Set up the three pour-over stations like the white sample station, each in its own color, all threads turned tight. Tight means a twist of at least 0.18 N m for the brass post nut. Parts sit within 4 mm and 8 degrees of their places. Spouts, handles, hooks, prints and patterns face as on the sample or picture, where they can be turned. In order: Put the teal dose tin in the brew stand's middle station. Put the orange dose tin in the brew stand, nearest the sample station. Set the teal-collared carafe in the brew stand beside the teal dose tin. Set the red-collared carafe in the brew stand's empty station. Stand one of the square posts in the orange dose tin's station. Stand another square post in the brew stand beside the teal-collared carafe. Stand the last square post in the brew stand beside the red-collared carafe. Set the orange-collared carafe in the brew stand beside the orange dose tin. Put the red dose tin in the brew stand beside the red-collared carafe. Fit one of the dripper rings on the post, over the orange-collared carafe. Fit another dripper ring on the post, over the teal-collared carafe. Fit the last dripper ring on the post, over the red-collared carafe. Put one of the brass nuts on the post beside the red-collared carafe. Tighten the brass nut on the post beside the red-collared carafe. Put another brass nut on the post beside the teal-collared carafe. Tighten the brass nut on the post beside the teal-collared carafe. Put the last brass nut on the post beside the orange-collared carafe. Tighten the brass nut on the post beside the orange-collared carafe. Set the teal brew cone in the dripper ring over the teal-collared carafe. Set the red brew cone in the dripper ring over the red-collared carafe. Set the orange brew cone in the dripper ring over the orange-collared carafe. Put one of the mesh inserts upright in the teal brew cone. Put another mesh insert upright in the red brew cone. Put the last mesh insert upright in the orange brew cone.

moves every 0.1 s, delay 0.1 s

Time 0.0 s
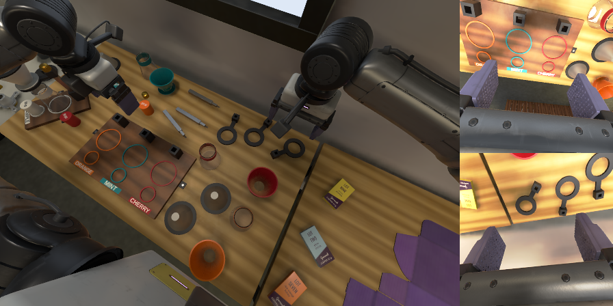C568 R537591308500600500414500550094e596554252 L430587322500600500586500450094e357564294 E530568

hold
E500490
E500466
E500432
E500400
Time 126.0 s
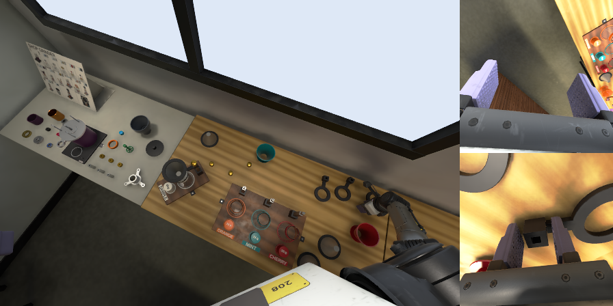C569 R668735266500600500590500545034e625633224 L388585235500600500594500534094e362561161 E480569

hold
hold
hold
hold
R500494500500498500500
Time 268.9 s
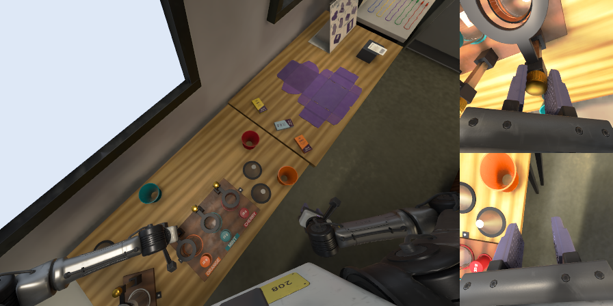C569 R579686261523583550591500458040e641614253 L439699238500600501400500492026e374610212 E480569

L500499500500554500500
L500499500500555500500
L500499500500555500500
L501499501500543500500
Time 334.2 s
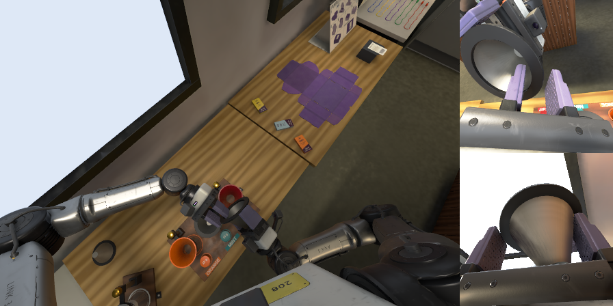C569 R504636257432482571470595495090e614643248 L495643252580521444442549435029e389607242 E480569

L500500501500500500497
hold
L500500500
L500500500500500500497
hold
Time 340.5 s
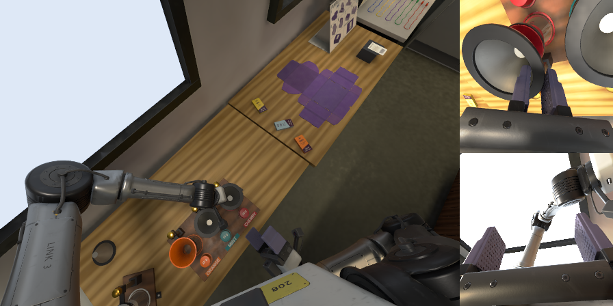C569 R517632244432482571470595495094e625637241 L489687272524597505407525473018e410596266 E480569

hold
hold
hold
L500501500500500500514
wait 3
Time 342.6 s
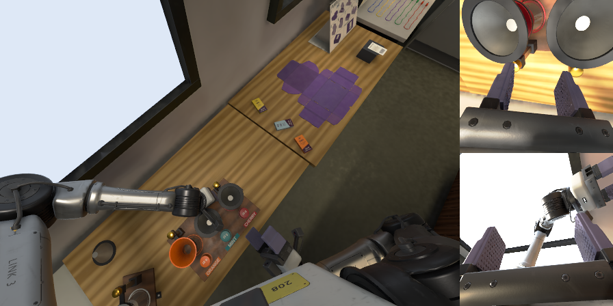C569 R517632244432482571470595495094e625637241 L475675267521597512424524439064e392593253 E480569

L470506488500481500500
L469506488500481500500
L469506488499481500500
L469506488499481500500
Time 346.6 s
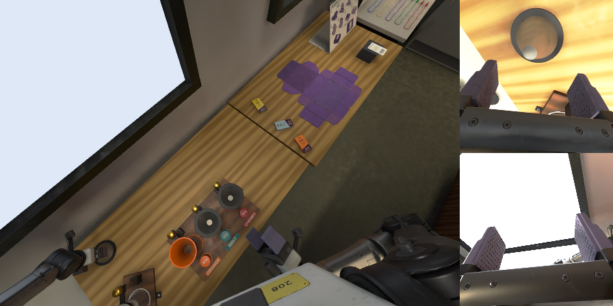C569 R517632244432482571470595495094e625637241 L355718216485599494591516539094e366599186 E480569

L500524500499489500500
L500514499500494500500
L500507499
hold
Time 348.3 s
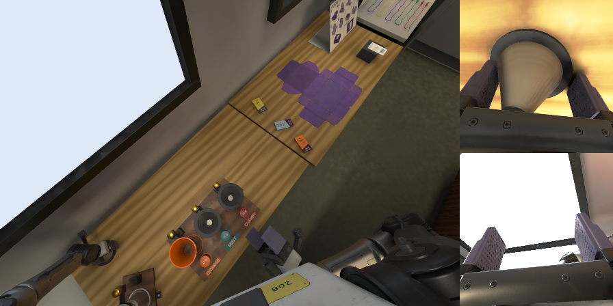C569 R517632244432482571470595495094e625637241 L352738218486599491585517551094e375617196 E480569

hold
L500501500500500500497
hold
hold
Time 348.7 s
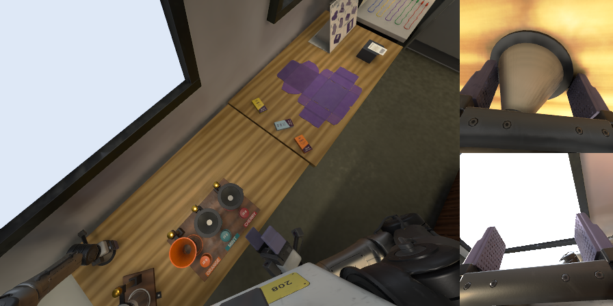C569 R517632244432482571470595495094e625637241 L352738218486599492585516551094e375617196 E480569

hold
hold
hold
hold
L500500500500500501497
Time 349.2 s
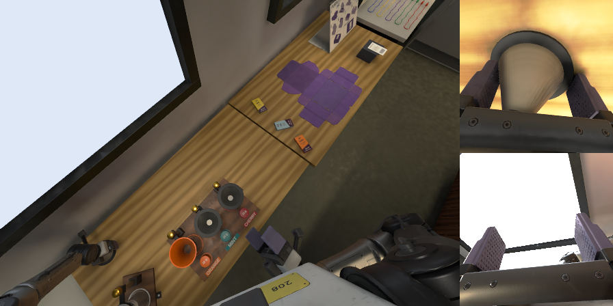C569 R517632244432482571470595495094e625637241 L352738218486599492585516551091e375617196 E480569

hold
hold
hold
hold
L500495500
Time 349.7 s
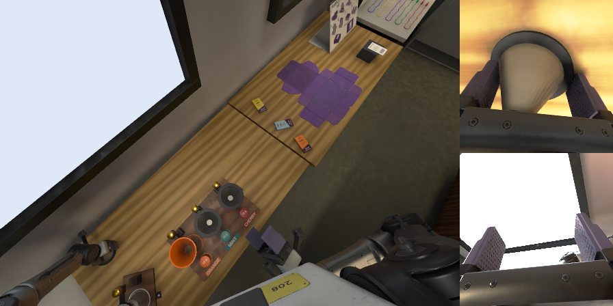C569 R517632244432482571470595495094e625637241 L352738218485599492584517551091e375617196 E480569

L500488500
L499476500
L499465500e482467488
L499455500
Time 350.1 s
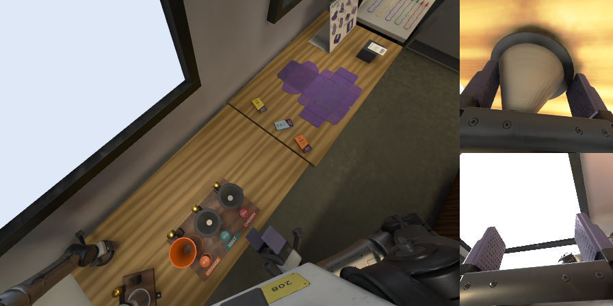C569 R517632244432482571470595495094e625637241 L352733218485599492584517551091e372612194 E480569

L501450500
L505450500500501498500
L510453501500501497500
L517459504500502496500
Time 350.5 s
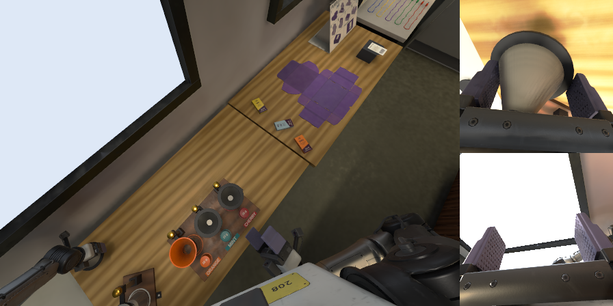C569 R517632244432482571470595495094e625637241 L353710218486599492585516550091e364591181 E480569

L524464505501503495500
L532471506502505493500
L538476506502506492500
L546481508502506490500
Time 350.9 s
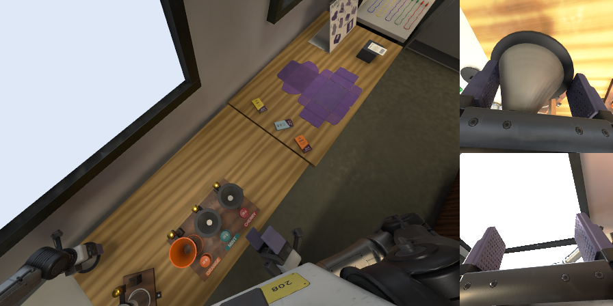C569 R517632244432482571470595495094e625637241 L365696220494600494589508545091e363583174 E480569

L551485509502507489500
L553487509503508489500
L554487509503508489500
L554486509503507489500e499501508
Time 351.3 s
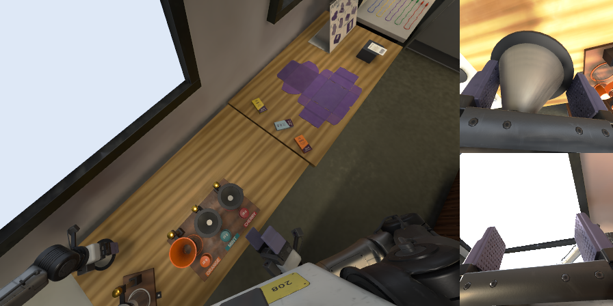C569 R517632244432482571470595495094e625637241 L386689223508600498593493536091e363583173 E480569

L554486509502507488500
L553486509502507488500
L554487508503507489500
L554486509503508489500
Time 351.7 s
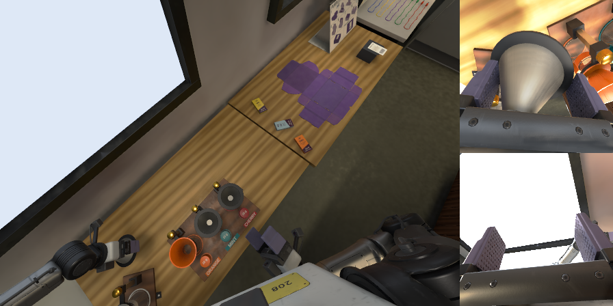C569 R517632244432482571470595495094e625637241 L407683227523597499594478526091e362584176 E480569

L554486509503508489500
L553486508503508489500
L553486508503507488500
L553485509502507488500e504516527
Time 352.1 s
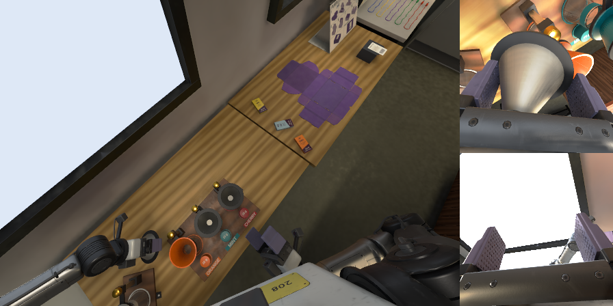C569 R517632244432482571470595495094e625637241 L433676231540592500591460513091e363591186 E480569

L553485509502508489500e506518531
L553486509503508489500e508519532
R500501500500500500496 L554486508503507489500e511522532
R500505499500498501500e499500506 L553485508503507489500e513523533
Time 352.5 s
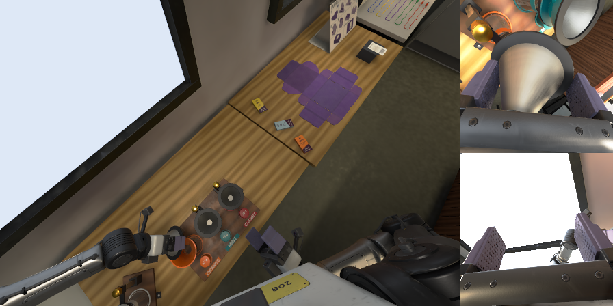C569 R517632244432482571470595495094e625637241 L456670234555584498584445501091e367599200 E480569

R501511498499496503500e500499509 L553485508503507489500e516523534
R503521496498494506500e501497510 L553485508503507489500
R504531494497492509496e499497511 L553485507503508488500
R504539492497489512500e496500513 L553485507503508488500
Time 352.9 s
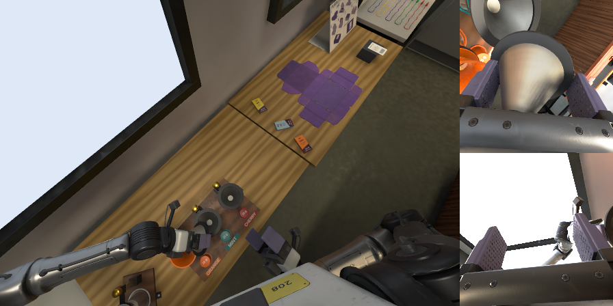C569 R518639242428479567464593491086e625636245 L479664238567574495573433490091e375610215 E480569

R504544492497487513496e492504513 L552485508503507489500
R505546491496486513500e488507512 L552485508502507489500
R505546491496487514496e483510509 L552485508502507489500
R505546491496487514500e479513506 L550488507503507489500
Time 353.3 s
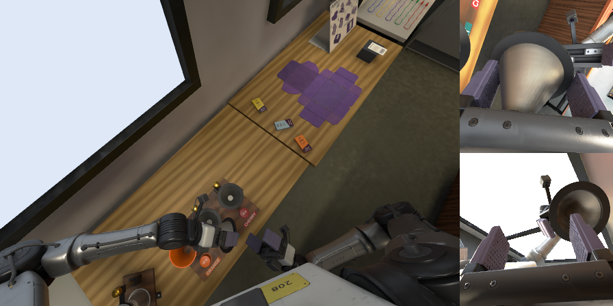C569 R520656239423469555451585481082e622638249 L499658241577563490561423481091e385617226 E480569

R505545491496487513496 L545494506503507489500
R505541492496488512500 L530512504503507490500
R504535493497489510496 L516527502502506491500
R502525495498492507500 L505530500502504493500
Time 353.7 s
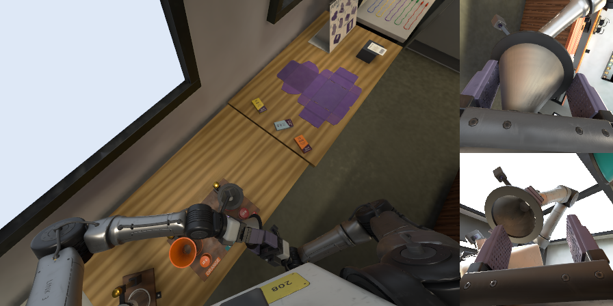C569 R523677235421454541440571464070e609646250 L519659243585550482544415471091e400625238 E480569

R502515497498496504496 L501523500501503496500
R501507498 L500513500
R500502499500500500496
R500500501500500500500
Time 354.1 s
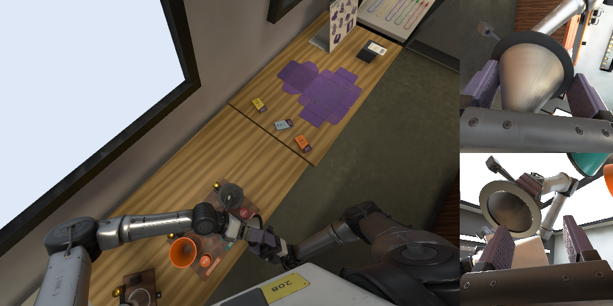C569 R523683234422450537438567460066e607647250 L520667243587545480538413468091e401626237 E480569

R500500501500500500496
hold
R500500500500500500496
hold
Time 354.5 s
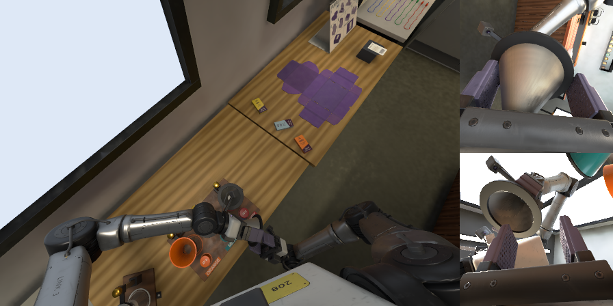C569 R523683234422450537438567460058e606647250 L519667243587546480538413468091e401626237 E480569

R500500500500500500496
hold
R500500500500500500496
hold
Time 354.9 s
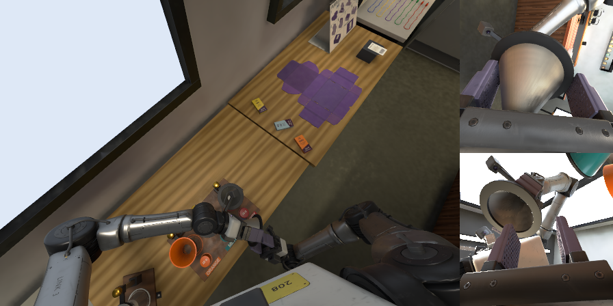C569 R523683234422450537438567460046e606647250 L519667243587546480538413468091e401626237 E480569

R499499501500500500497
R495497502
R491496505499500500497
R488494507
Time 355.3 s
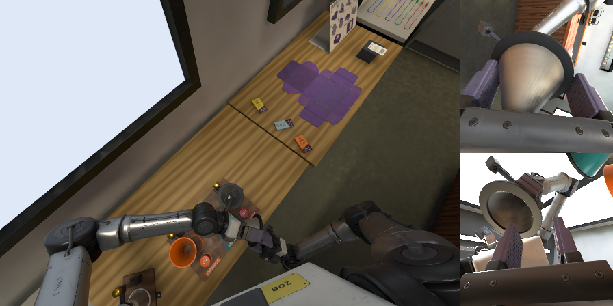C569 R522682235422450537438567459040e606648250 L519667243587546480538413468091e401626237 E480569

R487492507500500500497
R487492506
R489493505500500500497
R492495504
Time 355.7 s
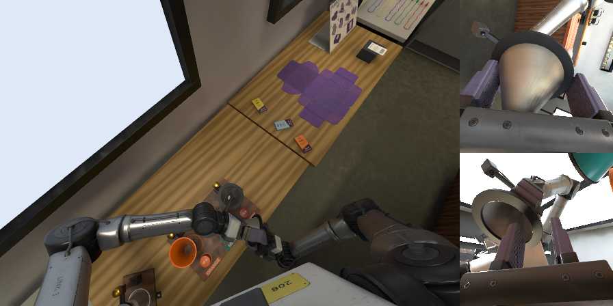C569 R517679237422450538438567459037e605648252 L519667243587546480538413468091e401626237 E480569

R495497503500500500497
hold
R499499500
R500500500500500500497
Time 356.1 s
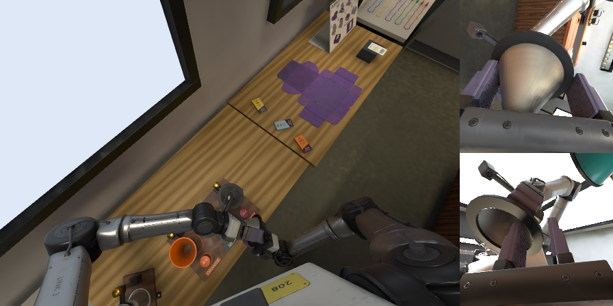C569 R515678238422450538438567459031e604648253 L519667243587546480538413468091e401626237 E480569

R500500500
R500500500500500500497
hold
R500500500500500500497
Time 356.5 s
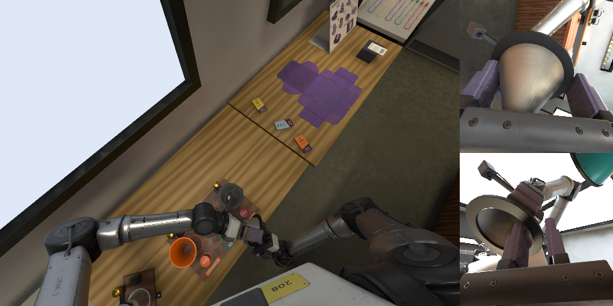C569 R515678238422450538438567459025e604648253 L519667243587546480538413468091e401626237 E480569

hold
R500500500500500500497
hold
R500500500500500500497
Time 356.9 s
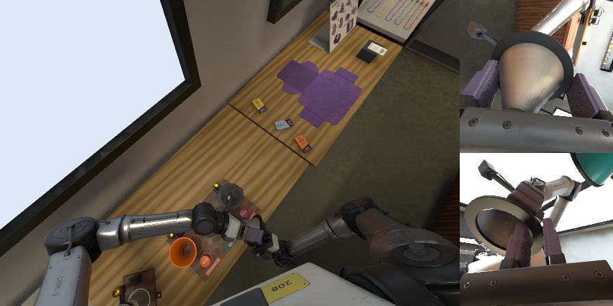C569 R515677238422450538438567459019e604648253 L519667243587546480538413468091e401626237 E480569

L500500500501500499497
hold
hold
hold
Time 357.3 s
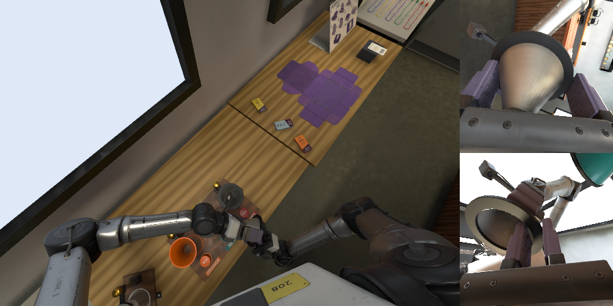C569 R515678238422450538438567459019e604648253 L519667243587545480538413468091e401627237 E480569

hold
hold
L500500500500500500503
hold
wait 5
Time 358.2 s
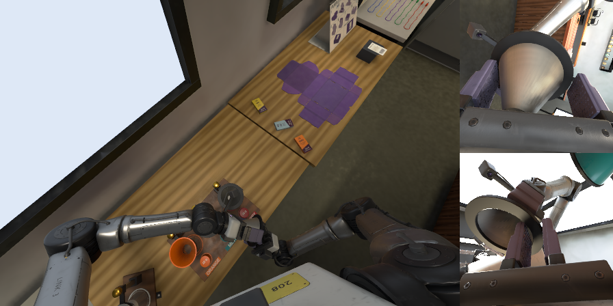C569 R515678238422450538438567459019e604648253 L519667243587545480538413468094e401627237 E480569

R500500500500500500496 L496498501
L491495502
L483491504
L476488505
R498499499500499498500 L471486504
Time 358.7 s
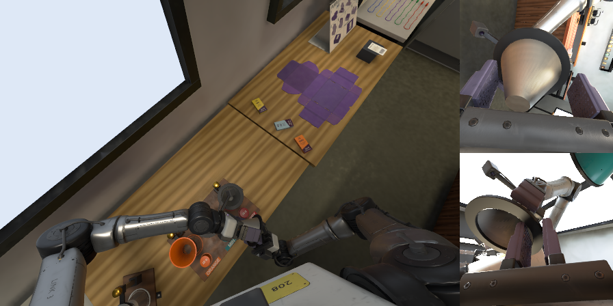C569 R515678238422450538438567459019e604648253 L516665244587545480538413468094e398624236 E480569

R495498499501498496500 L469486500
R491497498502497492500 L470492488e474485480
R486495496503496488500 L472499474
R483494494503494485500 L474505462
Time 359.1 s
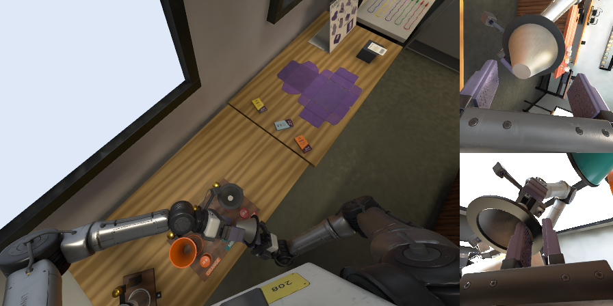C569 R512676238417457534445573459018e606646255 L501660242587545480538413468094e384617226 E480569

R481493494504493483500 L474508456
R481493495504493482500 L474509454
R481494495504494482500 L475509453
R481494495504494482500 L475509453
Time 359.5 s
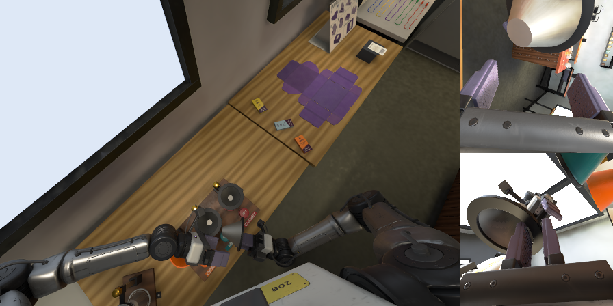C569 R503673236405478524470586459018e610643258 L490663223587545480538413468094e375614207 E480569

R481494494504494482500 L475509453e484484459
R481494495504493483500 L475509453
R482494495504493483500e503501492 L475509454
R484494495503494484500e501503491 L477508458
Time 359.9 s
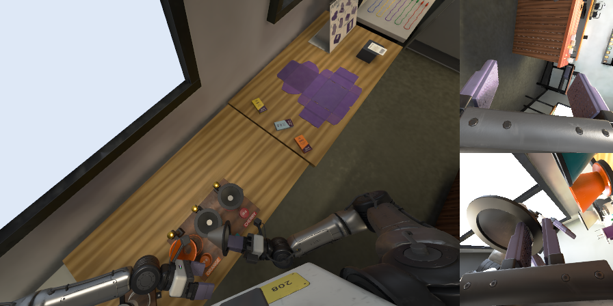C569 R496671234401500515494592462018e612642257 L480666205587545480538413468094e370608193 E480569

R485493495503495486500e494504499 L479507463
R485493496503495486500e483503520 L480507465
R484494496504494485500e471501537 L481507467
R483495496504493483500 L484506472
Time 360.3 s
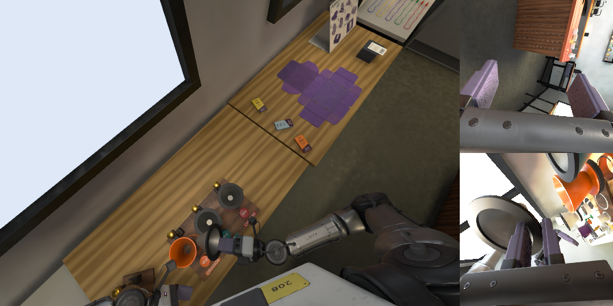C569 R488668231403524507520592467018e605643263 L470670186587545480538413468094e367599175 E480569

R483495495504493482500 L489504480
R484495495504493481500 L493502488
R484494495504493481500
R484494495504493481500
